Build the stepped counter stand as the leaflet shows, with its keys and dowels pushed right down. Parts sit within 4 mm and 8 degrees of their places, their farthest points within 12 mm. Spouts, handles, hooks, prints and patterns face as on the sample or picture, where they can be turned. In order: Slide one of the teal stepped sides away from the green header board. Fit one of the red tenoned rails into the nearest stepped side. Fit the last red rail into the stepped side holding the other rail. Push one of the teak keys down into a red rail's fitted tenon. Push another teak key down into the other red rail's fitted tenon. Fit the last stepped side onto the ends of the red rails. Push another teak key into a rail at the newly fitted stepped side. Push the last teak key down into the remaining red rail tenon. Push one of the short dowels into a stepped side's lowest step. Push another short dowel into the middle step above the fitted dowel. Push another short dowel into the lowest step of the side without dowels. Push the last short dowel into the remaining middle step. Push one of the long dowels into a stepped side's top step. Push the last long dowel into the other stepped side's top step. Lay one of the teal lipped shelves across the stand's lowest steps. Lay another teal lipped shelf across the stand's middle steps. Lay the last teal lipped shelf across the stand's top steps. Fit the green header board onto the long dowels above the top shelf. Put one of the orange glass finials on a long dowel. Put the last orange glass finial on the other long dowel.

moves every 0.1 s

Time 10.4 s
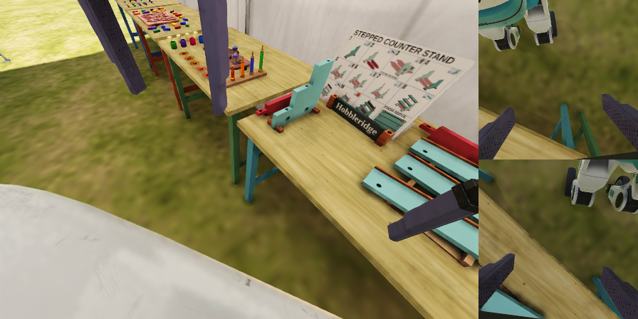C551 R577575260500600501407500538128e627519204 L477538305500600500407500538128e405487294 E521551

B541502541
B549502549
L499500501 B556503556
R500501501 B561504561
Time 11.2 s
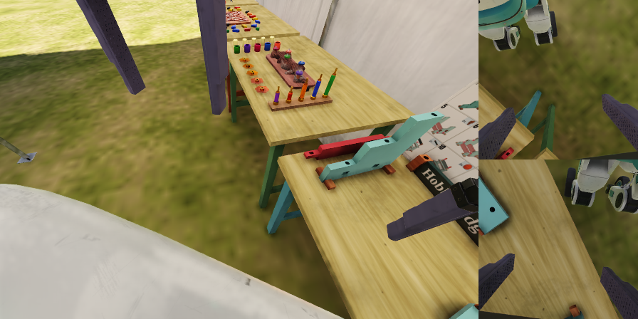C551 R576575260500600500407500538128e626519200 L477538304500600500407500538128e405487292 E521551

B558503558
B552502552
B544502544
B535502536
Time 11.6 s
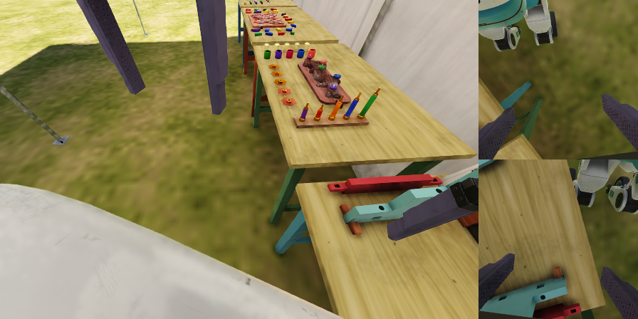C551 R576575260500600500407500538128e627519203 L477538304500600500407500538128e405487292 E521551

B525501526
B514500514
R501500498 L501499498
L501499498
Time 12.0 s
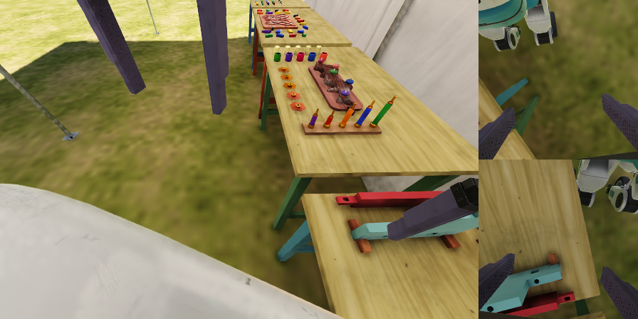C551 R577575260500600500407500538128e628519207 L477538304500600500407500538128e404487293 E521551

hold
hold
hold
hold
hold
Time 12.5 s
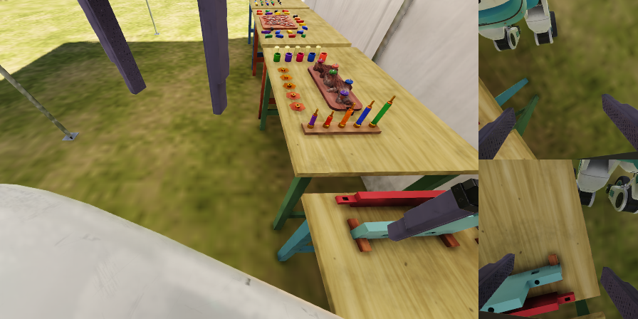C551 R577575260500600500407500538128e628519206 L477538304500600500407500538128e405487294 E521551

E495500
E476500
E446499
E412498
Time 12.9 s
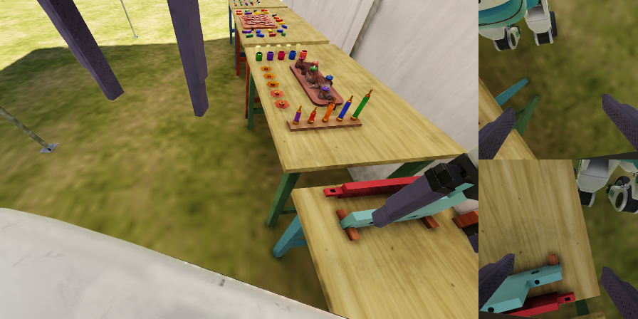C551 R572575270500600500403500525128e630520224 L467538301500600500403500525128e397487280 E514551

E384498
E366498
E362498
E372497
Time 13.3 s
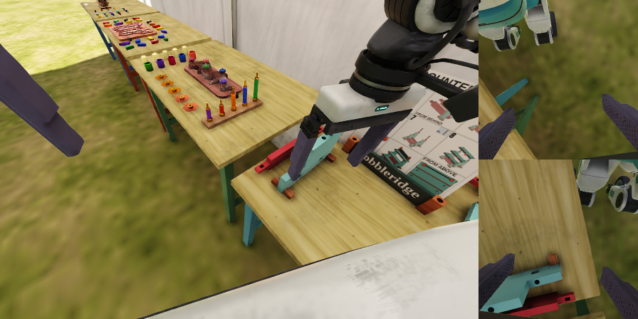C551 R538575303500600500405500469128e612520295 L434538273500600500405500469128e385487217 E481551

E395498
E428498
hold
hold
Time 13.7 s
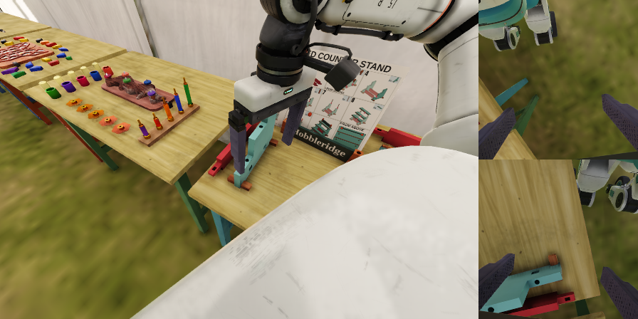C550 R514575311500600500419500442128e586520326 L423538250500600500419500442128e394487183 E463550

hold
hold
hold
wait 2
R500498506500504500460
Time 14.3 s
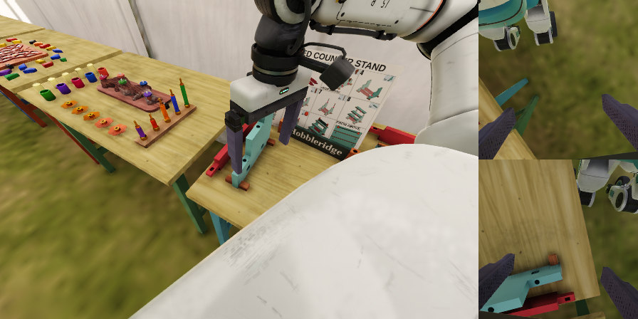C550 R513575312500600500419500441128e585520327 L423538250500600500419500441128e394487182 E463550

R501496513500509500460
R501495520500514500460
R502496525500517500460
R502497526500519500460
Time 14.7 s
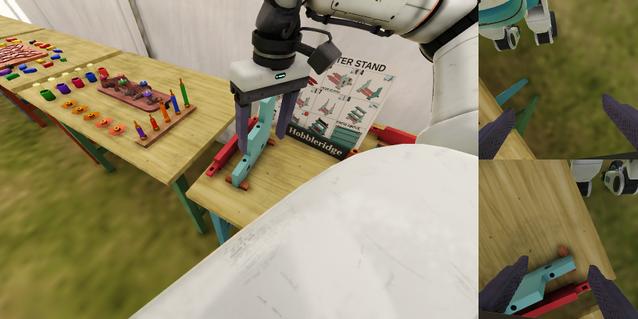C550 R513573321500600500408499461088e587521327 L423538250500600500419500441128e394487182 E463550

R501497526500519500468
R501498526501518500500
R501499526501518500500
R500499526500519500500
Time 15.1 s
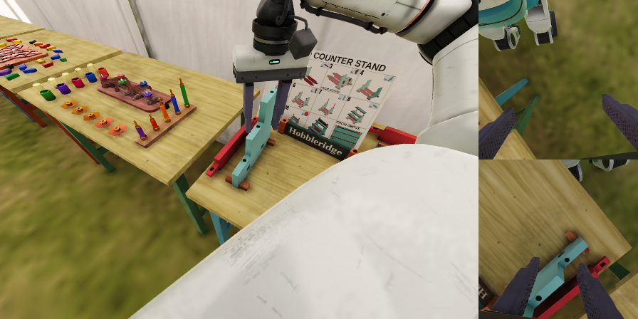C550 R514573332499600500401499489056e588522327 L423538250500600500419500441128e394487182 E463550

R500500526500519500500
R501500526501518499500e499496500
R501500526501518499500
R501499526501519500500
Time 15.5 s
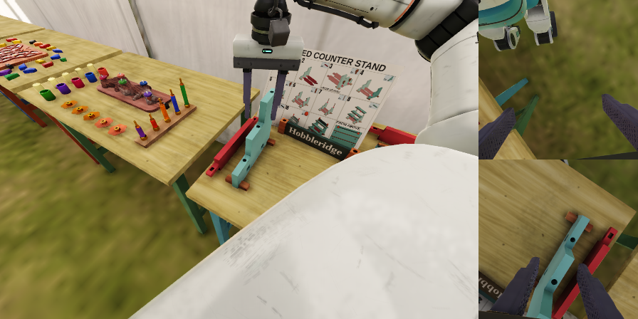C550 R515572344500600500401500517056e586521327 L423538250500600500419500441128e394487182 E463550

R502500526500519500500
R502500526500518500500
R501500525501517500500
R501500520501514500500
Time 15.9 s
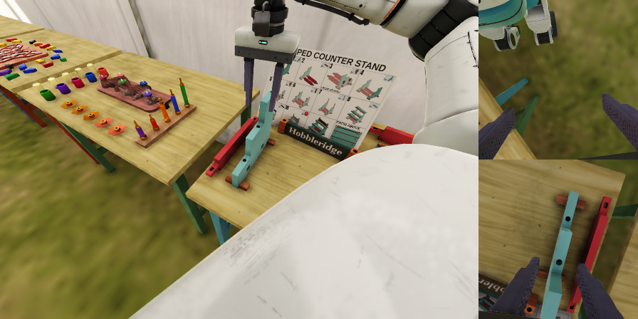C550 R515572355500600500410500543056e584521328 L423538250500600500419500441128e394487182 E463550

R501499514501511500500
R500499508
hold
hold
R500500500500500500500
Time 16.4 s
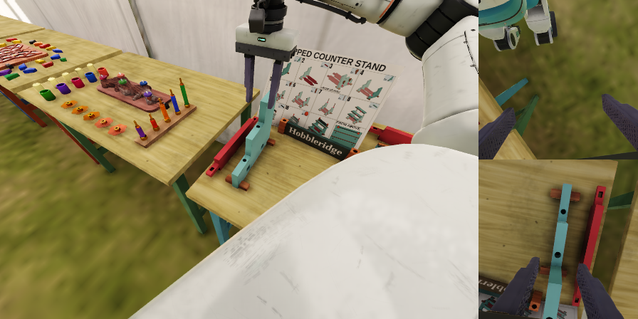C550 R516572358500600500413500549056e583521329 L423538250500600500419500441128e394487182 E463550

hold
R500502499
R500510499
R500520500
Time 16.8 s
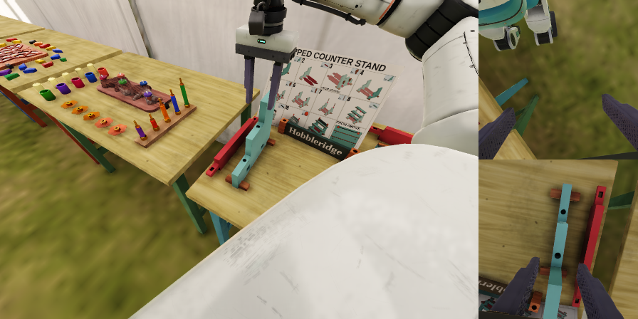C550 R516574358500600500413500549056e583521329 L423538250500600500419500441128e394487182 E463550

R500533500
R500542501
R501545500e504511500
R501543500e503509500
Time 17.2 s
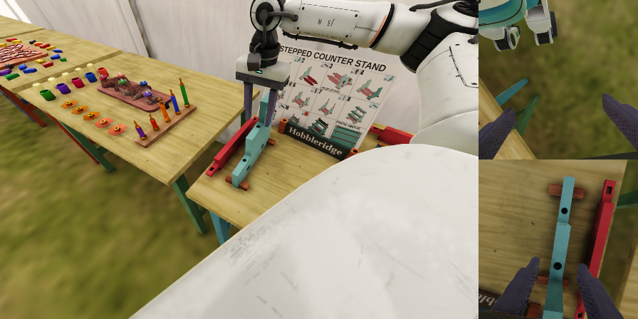C550 R516591358501600500413501549056e585526329 L423538250500600500419500441128e394487182 E463550

R500539500
R500534500
R500525500
R500517500
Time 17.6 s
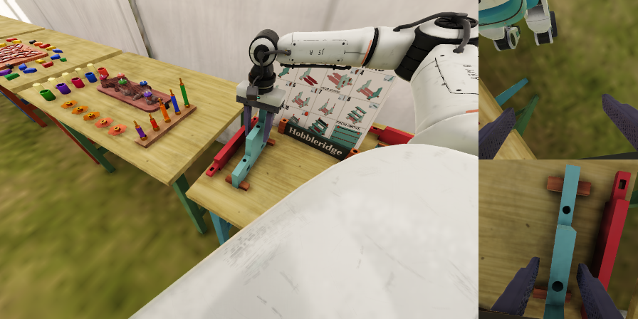C550 R516606357501600500413501549056e585530329 L423538250500600500419500441128e394487182 E463550

R500509500
hold
hold
R500499500500500500460
R500500500500500500460
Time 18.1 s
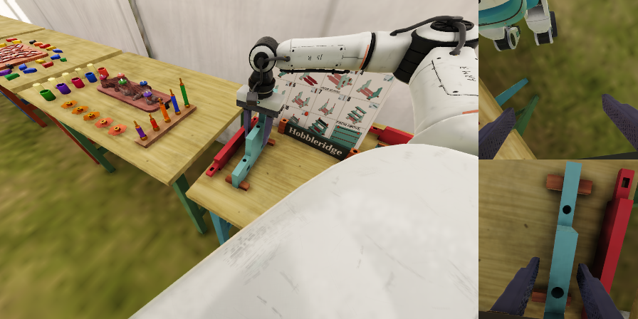C550 R516608357500600500413500549056e585531330 L423538250500600500419500441128e394487182 E463550

R500500500500500500460
hold
R500500500500500500463
hold
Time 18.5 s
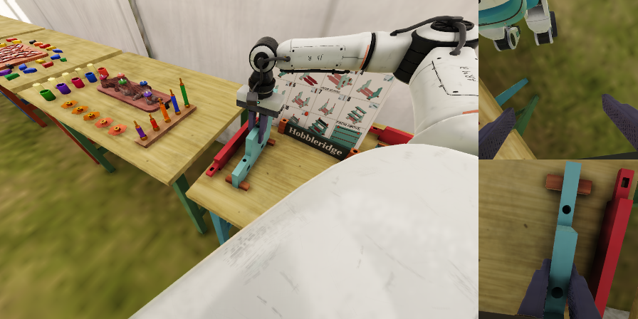C550 R516608358500600500413500549023e585531329 L423538250500600500419500441128e394487182 E463550

hold
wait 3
R496496496
R490493490500501500500
R478492480
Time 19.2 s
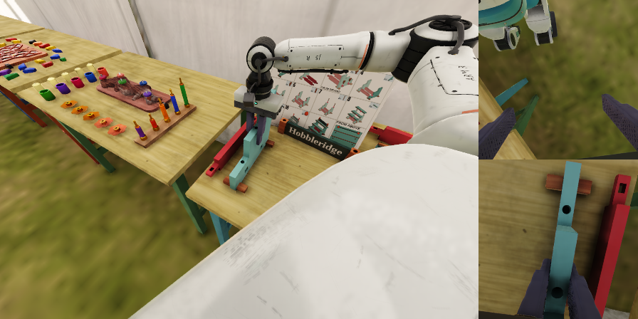C550 R513607354500600500414500550023e584531329 L423538250500600500419500441128e394487182 E463550

R470493473501501500500
R470493472e478494508
R476495477500501500500e481493506
R485500486e486497504
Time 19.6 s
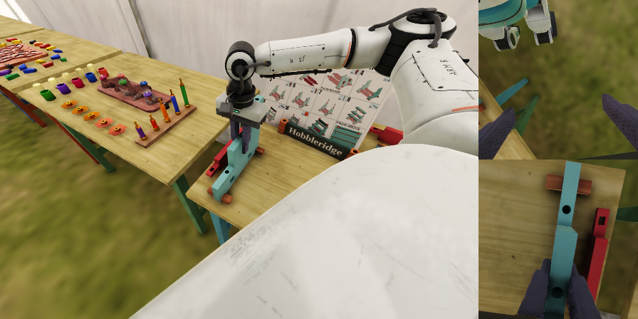C550 R501607344500600500414500552023e575529333 L423539250500600500419500441128e394487182 E463550

R493504493e493500502
Re497501501
R499498499
R500498500
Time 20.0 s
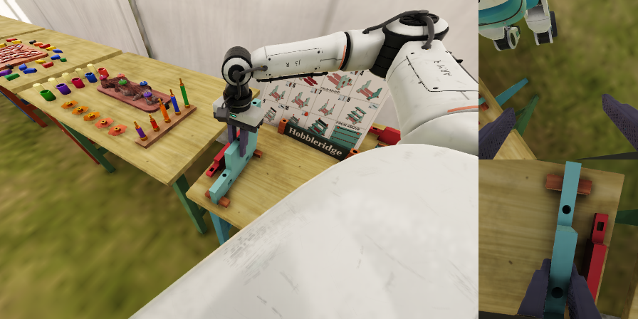C550 R500609343500600500414500552023e574530334 L423539250500600500419500441128e394487182 E463550

hold
hold
hold
R500500500500500500519
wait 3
